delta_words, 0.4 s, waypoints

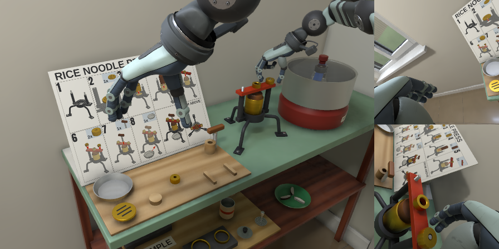R 267 400 947, 0 100 0, -96 0 27, 40, tips 12 13 105, 20 66 105, 5 65 105, -8 34 55. L -44 228 401, 0 100 0, 95 0 -32, 81, tips 13 10 103, 18 -89 104, 3 -89 105, -11 -90 102. Base. Camera 582, 1 52 86, 100 -2 0

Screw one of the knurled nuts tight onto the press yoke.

R right 1 tipaway 0 close 11t501505500i500492500m500493500r500500501 L right 1 tipaway 0
